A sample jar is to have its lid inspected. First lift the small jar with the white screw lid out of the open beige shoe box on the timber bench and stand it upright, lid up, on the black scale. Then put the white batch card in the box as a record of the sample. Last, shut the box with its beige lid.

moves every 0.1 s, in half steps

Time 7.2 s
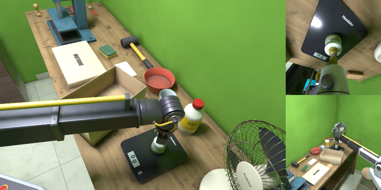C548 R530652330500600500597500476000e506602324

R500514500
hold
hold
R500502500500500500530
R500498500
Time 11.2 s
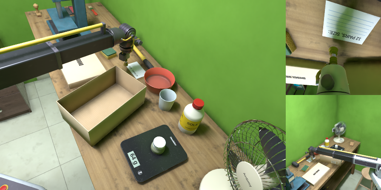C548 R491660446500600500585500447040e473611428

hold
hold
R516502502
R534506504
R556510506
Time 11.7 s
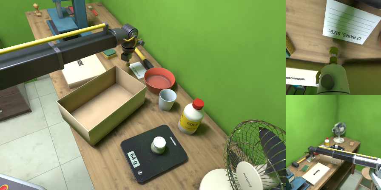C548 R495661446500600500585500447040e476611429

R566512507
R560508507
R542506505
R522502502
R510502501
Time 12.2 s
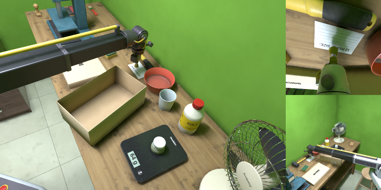C548 R506663447500600500585500447040e487613431

hold
hold
hold
R512506501500500500460
R522516500
R524530501
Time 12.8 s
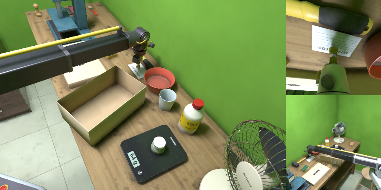C548 R509665447500600500585500447040e490614431

R514536502
R504528500
R502516500
hold
R500504500
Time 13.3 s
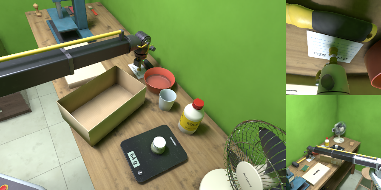C548 R510669448500600500585500447000e491619431

hold
hold
R500490500
R500474500
R500446500
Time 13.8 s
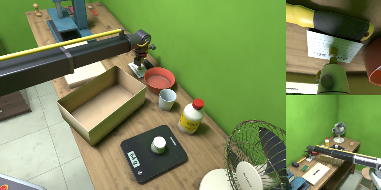C548 R510666448500600500585500447000e491617431

R500426500
R497406494
R492394485498498500500
R482392464498494500500
R472402443500492500500
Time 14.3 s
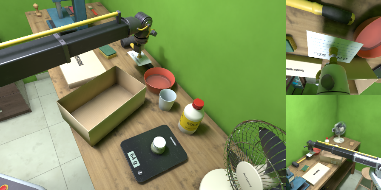C548 R508643443500600500586500449000e490597429

R461430417500492500500
R453456402500490500500
R448478392500490500500
R448484390500492500500
R446488389500492500500
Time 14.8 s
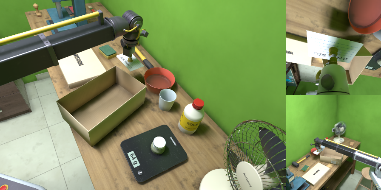C548 R496634419500600500590500456000e478588406

R446490389500490500500
R446490387500490500500
R448492390498492500500
R446492389498492500500
R448494392500492500500
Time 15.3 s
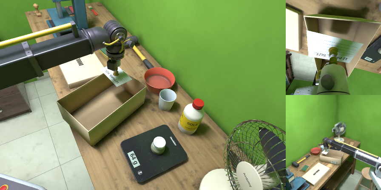C548 R484632394500600500593500462000e463586380

R451500398500492500500
R458506411
R469512436
R480516460500498502500
R490514481
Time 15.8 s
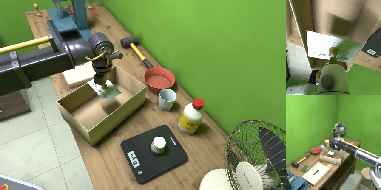C548 R475634375500600500594500466000e453587363

R497508494
hold
R502502500
hold
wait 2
R500512500
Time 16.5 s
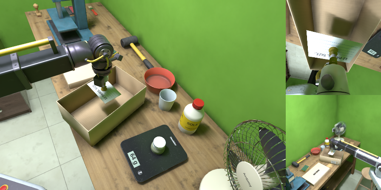C548 R474635374500600500594500466000e453588362

R500528500
R500554500
R500576500
R500592500
R500600500
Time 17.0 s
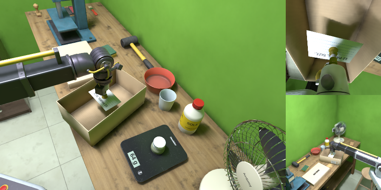C548 R474649374500600500594500466000e453600362

R500594500
R500582500
R500562500
R500544500
R500526500
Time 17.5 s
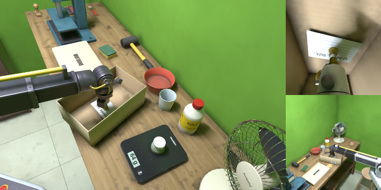C548 R474666374500600500594500466000e453616362

R500512500
hold
hold
R500500500500500500530
R500498500
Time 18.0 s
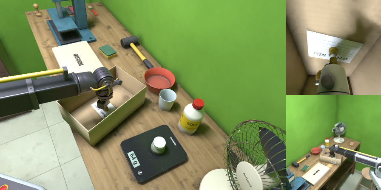C548 R474668374500600500594500466000e453617362

R500488500
R500476500
R500456502
R498438504
R493416509
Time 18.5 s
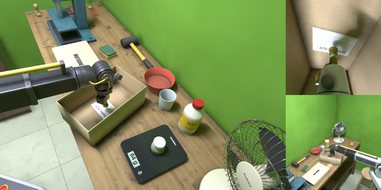C548 R474659375500600500594500466040e453611362

R488402519
R478396534
R468402549
R456420570
R446446585
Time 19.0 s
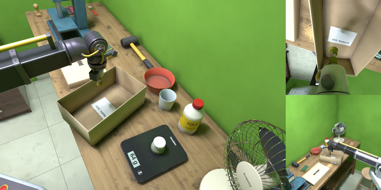C548 R467636386500600500594500466040e448591370

R439474598
R437496600
R436512602500500500500
R437520600
R436524602
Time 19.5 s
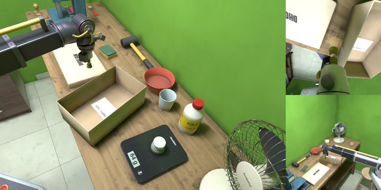C548 R452637411500600500594500466040e435590391

R437524600
R437524600
R437526600
R437528600
R439532598
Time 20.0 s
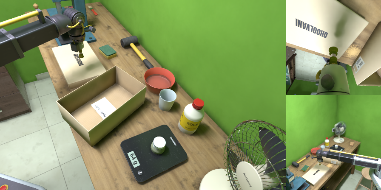C548 R437643435500600500594500466040e423595413

R444536588
R453538575
R468534551
R481528530
R491518511
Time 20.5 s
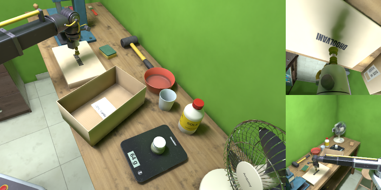C548 R428651449500600500594500466040e415602428

R498510504
hold
hold
hold
R500514498500500500460
R500530498
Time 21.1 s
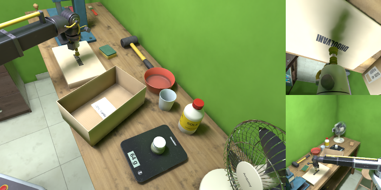C548 R428654449500600500594500466040e414604428

R500544500
R500546500
R500534500
R500518500
hold
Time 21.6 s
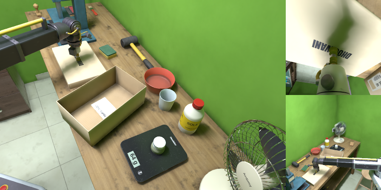C548 R428661449500600500594500466000e414611428

hold
R500490500
R500474500
R502450498
R502432496500502500500
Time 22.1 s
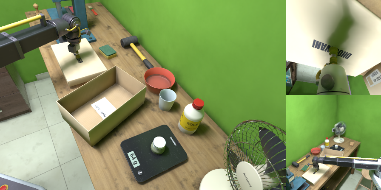C548 R428655449500600500594500466000e414607428

R505412492500510500500
R508398485500520500500
R515392475500530500500
R522396466500536500500
R529406455500540500500
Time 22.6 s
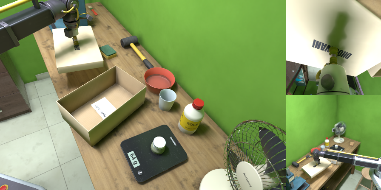C548 R431631444500600500585500447000e417587424

R537420442500542500500
R546440427500542500500
R551458417500540500500
R556478412500540500500
R558492412498540500500
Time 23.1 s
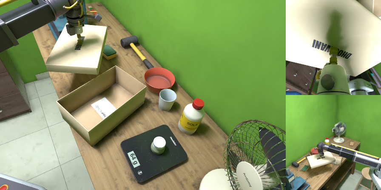C548 R443619425500600500561501421000e426575408

R558504410498540500500
R556510410500540500500
R557512408500540500500
R559512408500540500500
R559512408498542500500
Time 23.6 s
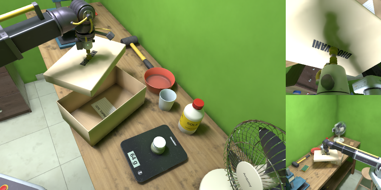C548 R457622403499600500531500405000e437577388

R559512408500542500500
R559512408500540498500
R558514410500538498500
R554516415498530500500
R547520425498520500500
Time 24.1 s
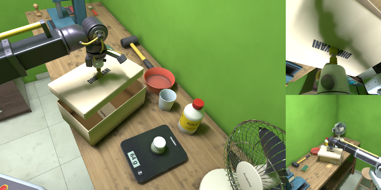C548 R469625383500600500503500400000e449580369

R534520445500510500500
R522518466500506500500
R510512485
hold
R500502498
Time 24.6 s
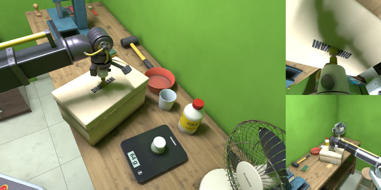C548 R474629374500600500497500400000e453583362

hold
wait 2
R500506500
R500514500
R500524500
R500530500
